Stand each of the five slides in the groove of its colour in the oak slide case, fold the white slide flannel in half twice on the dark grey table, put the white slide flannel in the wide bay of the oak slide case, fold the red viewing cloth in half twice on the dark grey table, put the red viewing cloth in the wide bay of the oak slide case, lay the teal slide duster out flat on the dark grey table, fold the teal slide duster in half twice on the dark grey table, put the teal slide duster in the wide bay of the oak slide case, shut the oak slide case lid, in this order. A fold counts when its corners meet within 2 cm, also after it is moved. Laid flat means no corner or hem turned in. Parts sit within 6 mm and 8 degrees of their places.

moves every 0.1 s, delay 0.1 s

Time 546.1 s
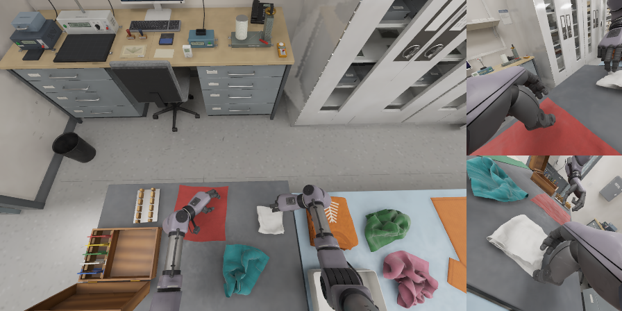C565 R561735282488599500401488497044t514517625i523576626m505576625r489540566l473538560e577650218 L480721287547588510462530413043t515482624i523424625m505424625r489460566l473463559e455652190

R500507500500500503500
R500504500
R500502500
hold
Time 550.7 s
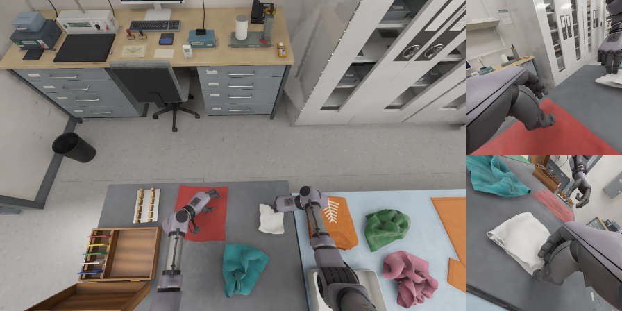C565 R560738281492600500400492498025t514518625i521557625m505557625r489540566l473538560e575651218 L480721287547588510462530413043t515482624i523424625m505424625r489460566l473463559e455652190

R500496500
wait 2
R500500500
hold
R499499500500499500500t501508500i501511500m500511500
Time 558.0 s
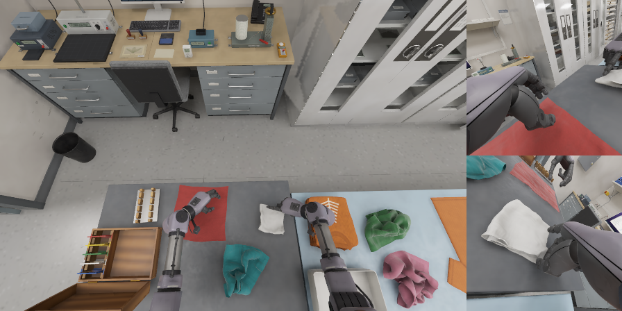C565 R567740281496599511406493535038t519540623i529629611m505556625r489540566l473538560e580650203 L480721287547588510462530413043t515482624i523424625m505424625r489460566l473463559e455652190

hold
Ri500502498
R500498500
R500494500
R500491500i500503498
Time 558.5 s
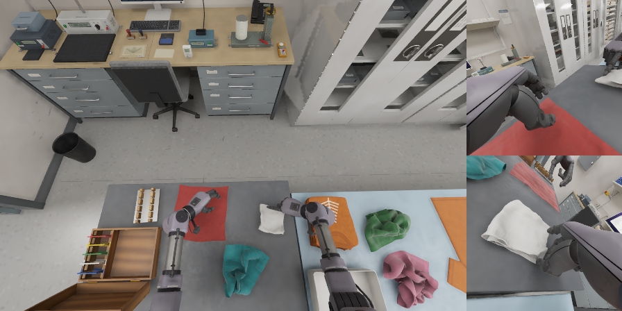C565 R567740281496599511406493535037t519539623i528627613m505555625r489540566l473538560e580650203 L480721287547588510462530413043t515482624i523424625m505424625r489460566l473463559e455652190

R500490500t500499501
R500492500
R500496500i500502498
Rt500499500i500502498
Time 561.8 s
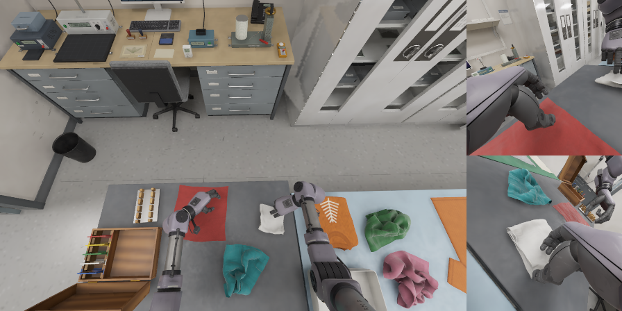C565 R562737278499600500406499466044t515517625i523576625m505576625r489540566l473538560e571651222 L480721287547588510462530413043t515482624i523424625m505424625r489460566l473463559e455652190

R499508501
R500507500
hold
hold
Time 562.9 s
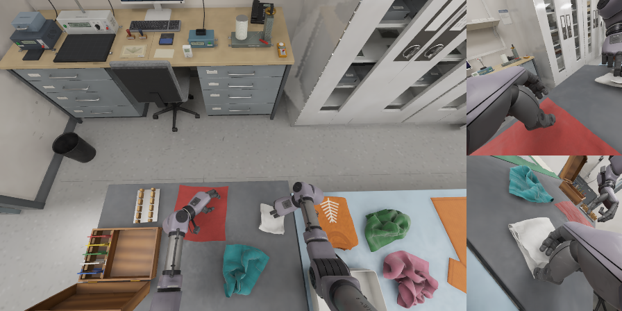C565 R562740278498600500406498466035t515522624i523572625m505571625r489540566l473538560e570651224 L480721287547588510462530413043t515482624i523424625m505424625r489460566l473463559e455652190

Rt501513497i499493498m500494498r500500498l500500498
Rt502522494i499488497m500489497r500500497
Rt502520494m500490497r500500497l500500497
Rt500509497m500494499r500500497
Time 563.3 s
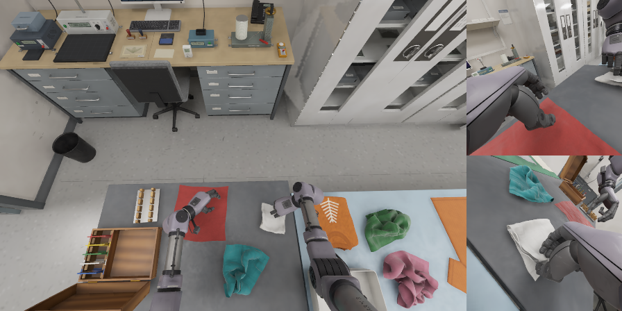C565 R562740278499600500406498466014t516535622i522564624m505564623r489540564l473538558e571651224 L480721287547588510462530413043t515482624i523424625m505424625r489460566l473463559e455652190

Rt499499502i500498501m500498501r500500497l500500498
Rt499495502i500500501m500500501r500500497l500500498
Rt499495502m500500501r500500497l500500498
Rt499496502i500500501m500500501r500501497l500501498
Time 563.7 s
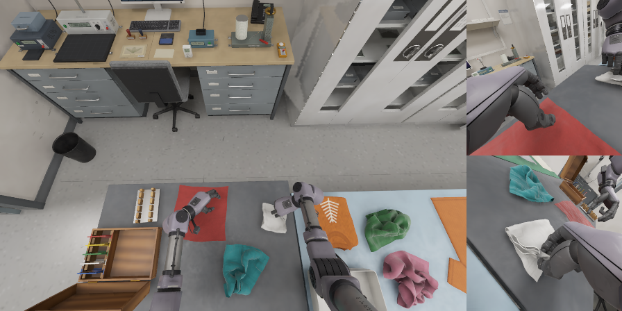C565 R562740278499600500406499466006t516540621i522560624m505560623r489540560l473538555e570651224 L480721287547588510462530413043t515482624i523424625m505424625r489460566l473463559e455652190

Rt499496502r500501499
Rt500497501i500501501m500501501
Rm500500501r500500502l500500501
Rr500500503l500500502
Rt500499501m500501501r500500503l500500503
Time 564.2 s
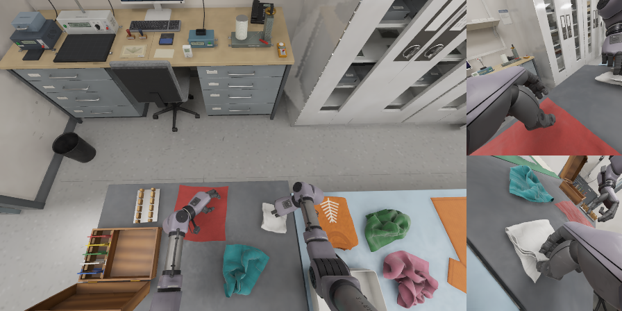C565 R562740278499600500406499466011t515534623i522560625m505560624r488541558l473539553e570651224 L480721287547588510462530413043t515482624i523424625m505424625r489460566l473463559e455652190

Rr500500503
Rt500497501i500502501m500502501l500499502
Rt500492501i501508501m500508501r500499502l500499502
Rt500486501i501514501m500515501r500499503l500499502
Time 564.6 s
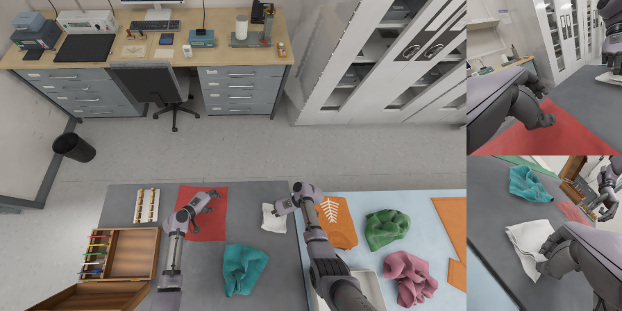C565 R562740278499600500406499466014t515532624i522561625m505561625r489541563l473538557e570651224 L480721287547588510462530413043t515482624i523424625m505424625r489460566l473463559e455652190

Rt500486500i501515500m500515501l500500502
Rt499488499i501513499m500513500r500500502
Rt499491499i501509499m500509500
Rt500493499i501506500m500507500
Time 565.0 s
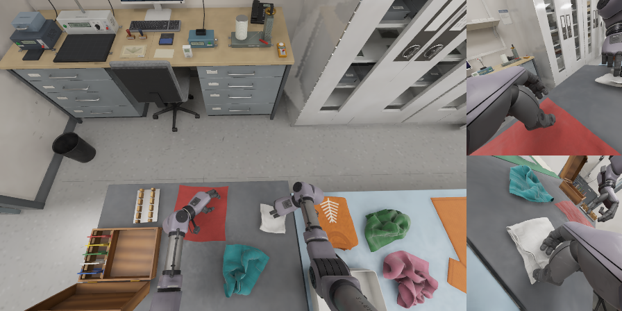C565 R562740278499600500406499466044t515517624i523577625m505576625r489540566l473538559e570651224 L480721287547588510462530413043t515482624i523424625m505424625r489460566l473463559e455652190

Rt500499500
Rt500504501i500503501
Rt501512499i500496500m500496500r500500499l500500499
Rt501520497i499491499m500491499r500500497l500500497
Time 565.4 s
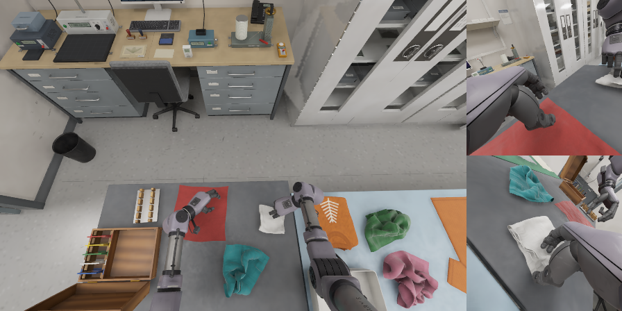C565 R562740278499600500406499466050t515516624i524581625m505580624r489540566l473538559e571651224 L480721287547588510462530413043t515482624i523424625m505424625r489460566l473463559e455652190

Rt502524494i499487498m500488498
Rt501514497i499491499r500500497l500500498
Rt500503500m500496500r500500497l500500498
Rt499495503i500499501m500499501l500500498
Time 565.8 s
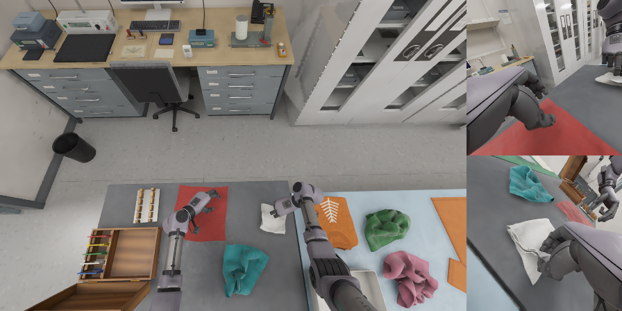C565 R562740278499600500406499466015t517539620i522569624m505568623r489540562l473538556e570651224 L480721287547588510462530413043t515482624i523424625m505424625r489460566l473463559e455652190

Rt499494503r500500497l500500498
Rt499495502m500500501l500501498
Rr500501498
Rt500498501m500500501r500501500l500501500
Rt500497501r500501502l500500502
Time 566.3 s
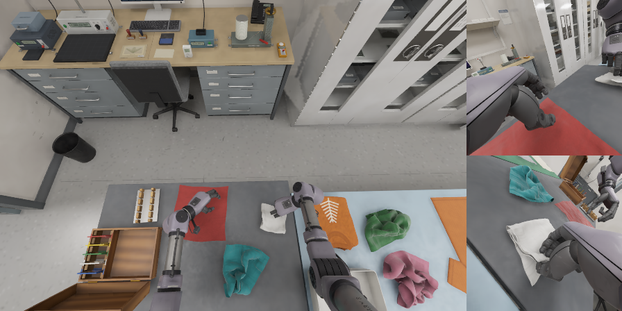C565 R562740278499600500406499466021t515532623i522568625m505568624r488541558l473539553e570651224 L480721287547588510462530413043t515482624i523424625m505424625r489460566l473463559e455652190

R500498500r500500503
R500495500r500500503l500499502
R500493500r500499503l500499502
R500492500t500495501i500500501r500499505l500499504
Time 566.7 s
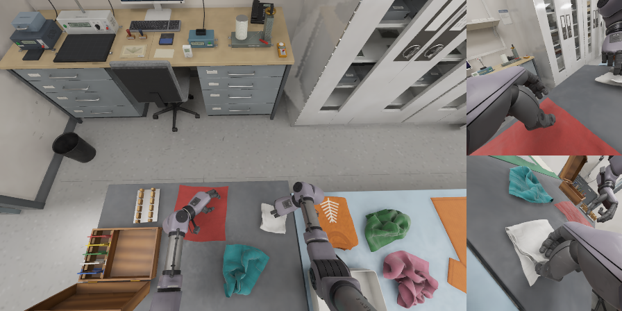C565 R562739278499600500406499466024t515530624i522568625m505568625r489541562l473538556e571651223 L480721287547588510462530413043t515482624i523424625m505424625r489460566l473463559e455652190

R498492502500502500500t500492501i500504501m500504501
R495492505500504500500t500490500i501507500m500507500
R493491507500506499500t500491500i501508500m500508500
R492491508500507499500
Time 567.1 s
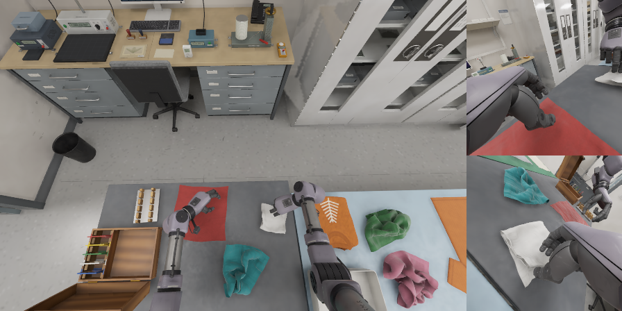C565 R561735280499600500405499470038t515521625i523574625m505573625r489540566l473537559e571651221 L480721287547588510462530413043t515482624i523424625m505424625r489460566l473463559e455652190

R493491508500507500500t500497500i500502500
R493492507500506500500
R496495504500504500500
hold
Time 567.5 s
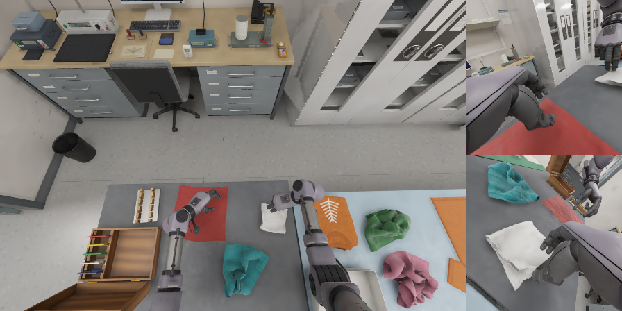C565 R558731283500600500402500479045t515517625i523577625m505577625r489540566l473537559e570651219 L480721287547588510462530413043t515482624i523424625m505424625r489460566l473463559e455652190

hold
hold
hold
R505503499500501501500
R510506498500503503500
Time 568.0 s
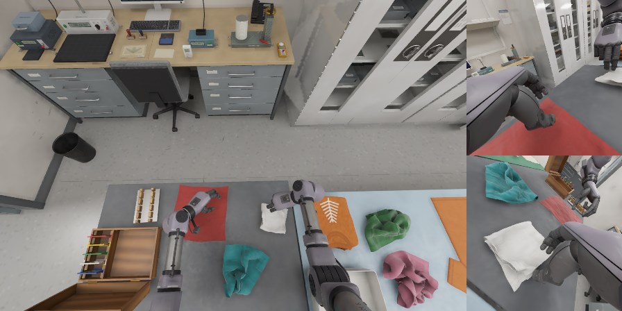C565 R558731283499600500402499480045t515517625i523577625m505577625r489540566l473537559e570652219 L480721287546588510462530413043t515482624i523424625m505424625r489460566l473463559e455652190

R514508497500504505500
R515508497499504505500
R514508497499504505500
R511508497499504504500
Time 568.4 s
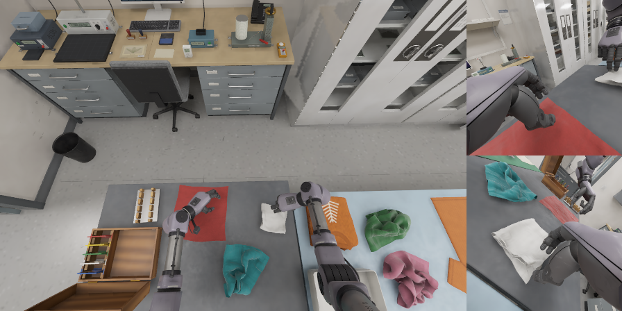C565 R563735282493600499401493486045t515517625i523577625m505577625r489540566l473537559e575650220 L480721287547588510462530413043t515482624i523424625m505424625r489460566l473463559e455652190

R507509498
R502509499500500501500
R500508501
R500507500
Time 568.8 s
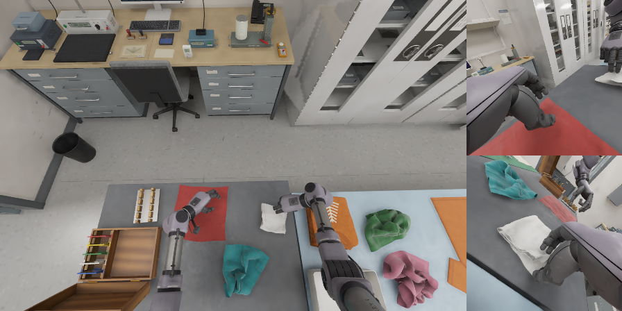C565 R566738281490599499401490488045t515517625i523577625m505577625r489540566l473537559e578649223 L480721287546588510462530413043t515482624i523424625m505424625r489460566l473463559e455652190

hold
hold
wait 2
Ri500495501m500495502
hold
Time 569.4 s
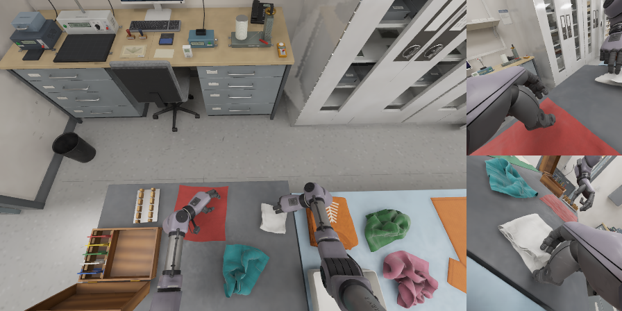C565 R566739281490600499401490488045t515517624i523577625m505577625r489540566l473537559e578649224 L480722287547588510462530413043t515482624i523424625m505424625r489460566l473463559e455652190

Ri499495501m500494501
Ri499493500m500492499
Ri499492499m500492499
Ri499492499m500492499
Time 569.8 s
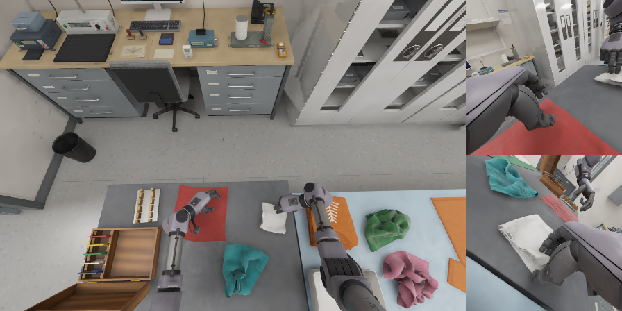C565 R566739281490600499401490488038t515517624i523570627m505570627r489540566l473537559e578649224 L480721287547588510462530413043t515482624i523424625m505424625r489460566l473463559e455652190

hold
hold
hold
R500499499
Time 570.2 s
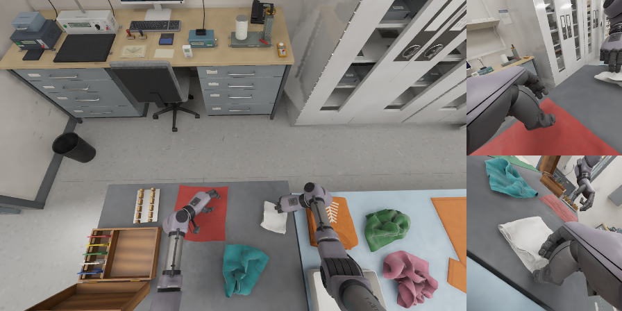C565 R566739281490600499401490488030t515517625i522562626m505562626r489540566l473537559e578649224 L480721287547588510462530413043t515482624i523424625m505424625r489460566l473463559e455652190

R500496499
R500494500
R499492500
R496493501500499500500
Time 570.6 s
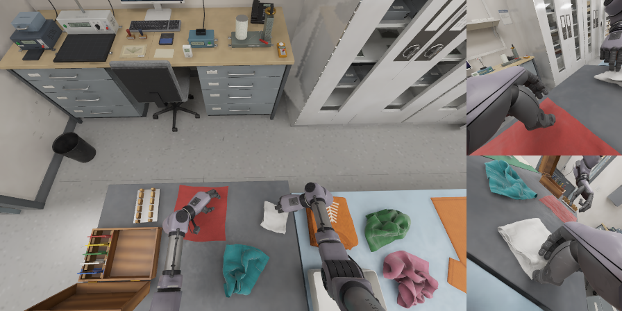C565 R566738281490599499401490488030t515517625i522562626m505562626r489540566l473537559e578649223 L480721287547588510462530413043t515482624i523424625m505424625r489460566l473463559e455652190

R493493502500498500500
R491493503500497500500
R490494503500497500500
R490494502500497500500
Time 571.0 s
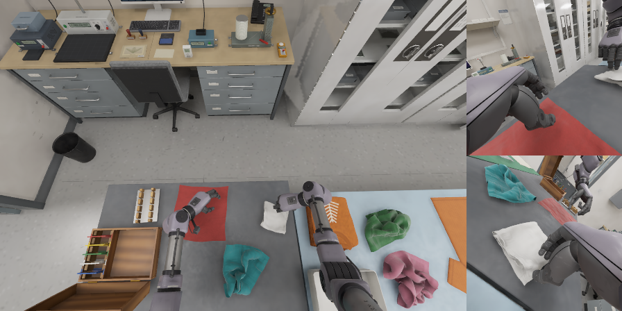C565 R563735282490599498402490485030t515517625i522562626m505562626r489540566l473537559e577650222 L480721287546588510462530413043t515482624i523424625m505424625r489460566l473463559e455652190

R491493503500497500500
R491494503500498500500
R491494503500498500500
hold
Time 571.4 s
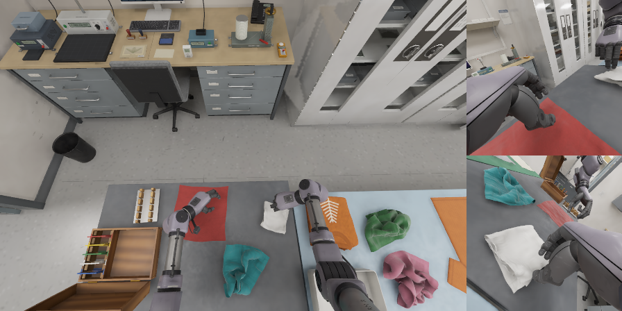C565 R559732283490600498402490482030t515517625i522562626m505562626r489540566l473537559e574650222 L480721287547588510462530413043t515482624i523424625m505424625r489460566l473463559e455652190

R499499500500499500500
hold
R500500500
R501500500
R505500499501499498500
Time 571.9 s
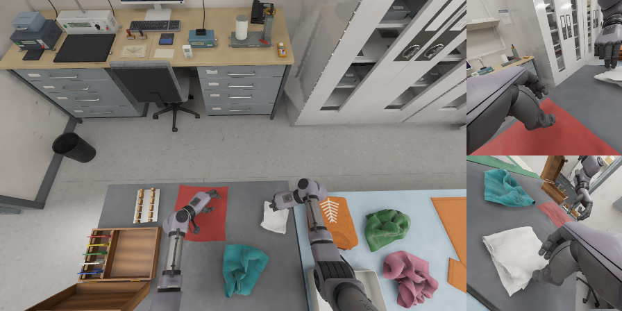C565 R558731283490599498403490480030t515517625i522562626m505562626r489540566l473537559e573651222 L480721287547588510462530413043t515482624i523424625m505424625r489460566l473463559e455652190

R510500498501497495500
R512501497502496493500
R511501498502496493500
R511501497502496493500
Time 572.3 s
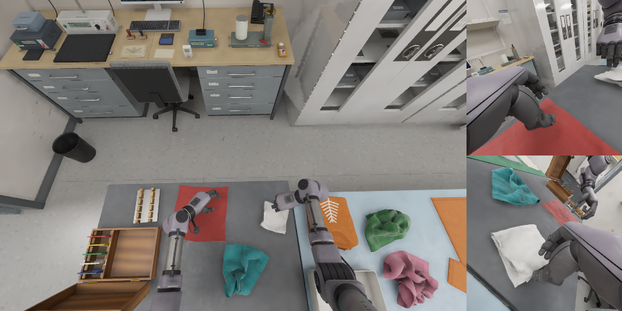C565 R562731283496600500403496476030t515517625i522562626m505562626r489540566l473537559e573651221 L480721287547588510462530413043t515482624i523424625m505424625r489460566l473463559e455652190

R512501497502496493500
R512501497501497493500
R512501497501497493500
R511501498502496493500
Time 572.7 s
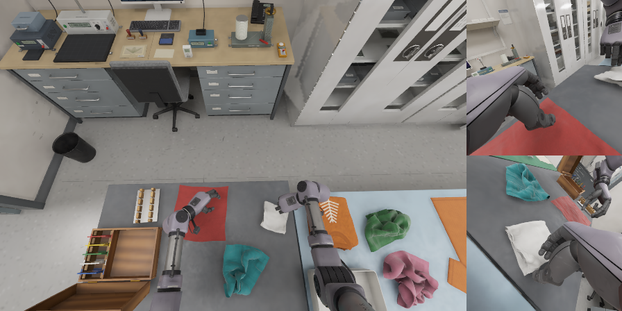C565 R567732281507600502404507471030t515517625i522562626m505562626r489540566l473537559e573651219 L480721287547588510462530413043t515482624i523424625m505424625r489460566l473463559e455652190

R511501497502496494500
R507503497501498496500
R504505498
R501506499
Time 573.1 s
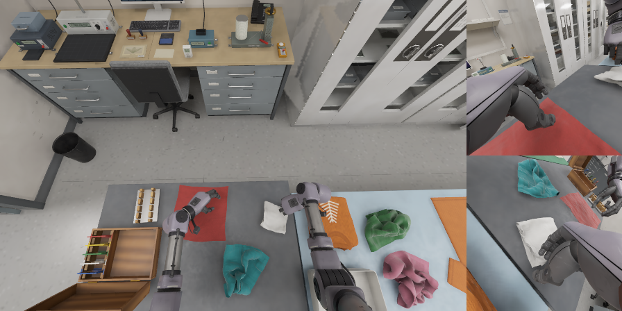C565 R572732281514599505407515467030t515517625i522562626m505562626r489540566l473537559e573651217 L480721287546588510462530413043t515482624i523424625m505424625r489460566l473463559e455652190

R501505500
R501505499
R501505499
R502505499
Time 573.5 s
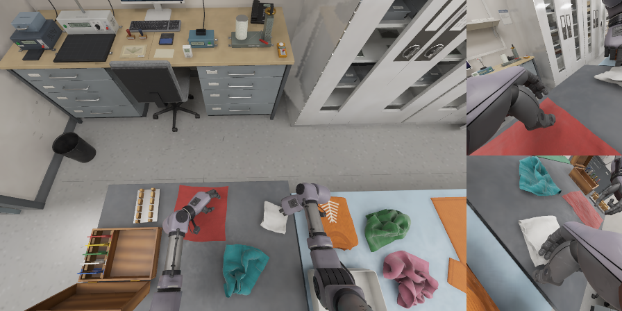C565 R572735280515599505407516467030t515517625i522562626m505562626r489540566l473537559e572651218 L480721287547588510462530413043t515482624i523424625m505424625r489460566l473463559e455652190

R502504499
R501504499
R501504498
R501503499
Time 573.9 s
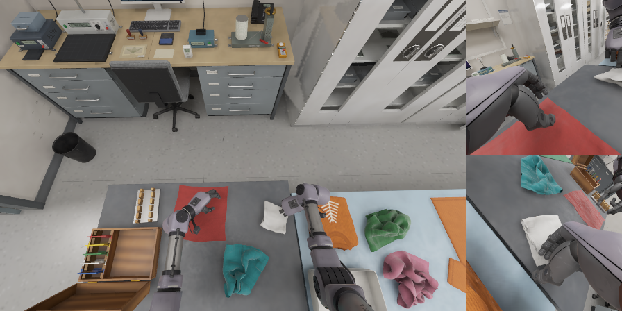C565 R573737279515599505407516467030t515517625i522562626m505562626r489540566l473537559e573651218 L480721287547588510462530413043t515482624i523424625m505424625r489460566l473463559e455652190

R501503499
R501504499
R501504499
hold
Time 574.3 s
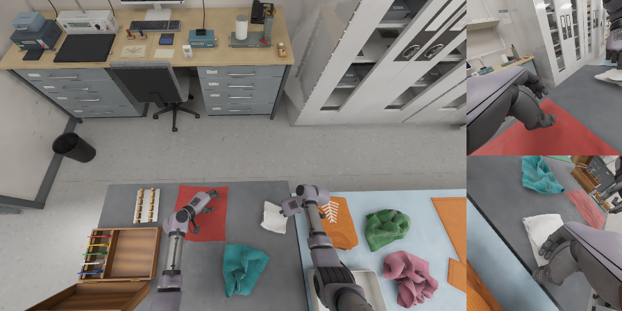C565 R574738279515599505407516467030t515517625i522562626m505562626r489540566l473537559e573651218 L480721287547588510462530413043t515482624i523424625m505424625r489460566l473463559e455652190

hold
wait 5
R500498500
R500496500
R500495499
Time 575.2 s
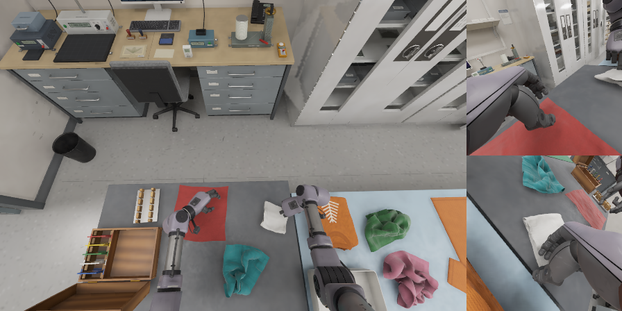C565 R574738279515599505407516467030t515517625i522562626m505562626r489540566l473537559e573651218 L480721287547588510462530413043t515482624i523424625m505424625r489460566l473463559e455652190

R500495499
R500495500
R499495500500500501500
R495495502499501503500
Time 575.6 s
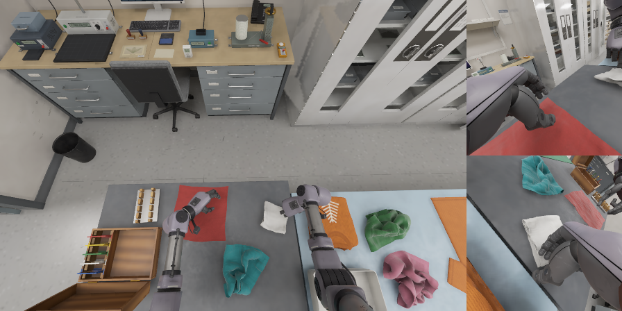C565 R574736279515599505407516467030t515517625i522562626m505562626r489540566l473537559e573651217 L480721287547588510462530413043t515482624i523424625m505424625r489460566l473463559e455652190

R490495503498503505500
R488496505498504507500
R487496504498504507500
R488496504498504507500
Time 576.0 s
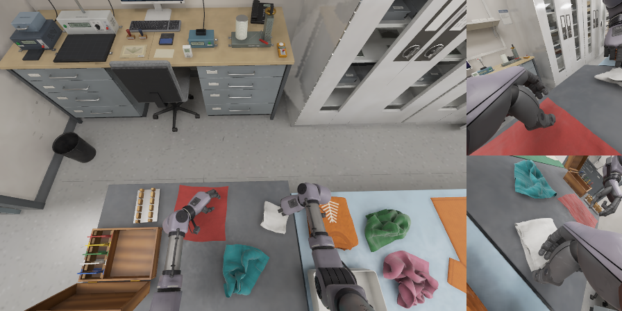C565 R570734280509600503405509470030t515517625i522562626m505562626r489540566l473537559e574651218 L480721287546588510462530413043t515482624i523424625m505424625r489460566l473463559e455652190

R487496504499504507500
R488496504499504507500
R487496504498503507500
R487496504498503507500
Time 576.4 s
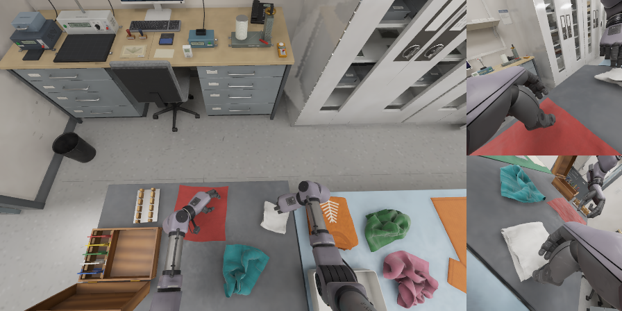C565 R564733281499600500403499476030t515517625i522562626m505562626r489540566l473537559e574651220 L480721287547588510462530413043t515482624i523424625m505424625r489460566l473463559e455652190

R488497503498504506500
R493498501499502504500
hold
R500500501
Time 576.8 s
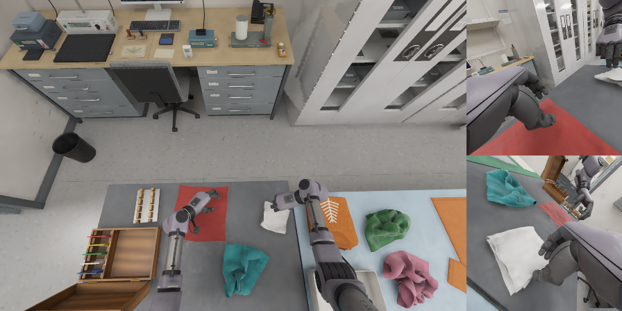C565 R559731282490600498403490480030t515517625i522562626m505562626r489540566l473537559e574651221 L480721287546588510462530413043t515482624i523424625m505424625r489460566l473463559e455652190

hold
Ri500495500m500506500
Ri499490497
Ri499490497
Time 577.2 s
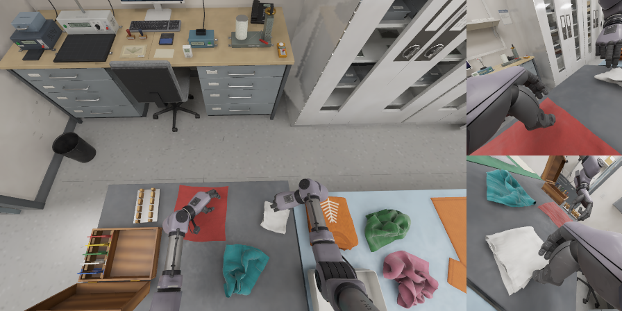C565 R559731283490599498403490480031t515517625i522561626m505563626r489540566l473537559e574650222 L480721287547588510462530413043t515482624i523424625m505424625r489460566l473463559e455652190

Ri499490496
Ri499490496
Ri499491496
Ri500494497
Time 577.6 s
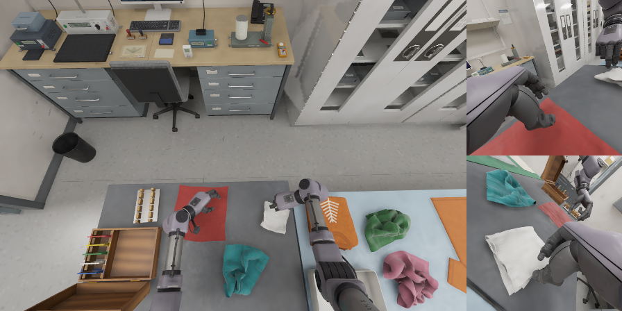C565 R559731283490599498403490480026t515517625i521547621m505568626r489540566l473537559e574650222 L480721287547588510462530413043t515482624i523424625m505424625r489460566l473463559e455652190

Ri500497498
Ri500498498
hold
Ri500498498
Ri500498498
hold
Rt502513500i500499498
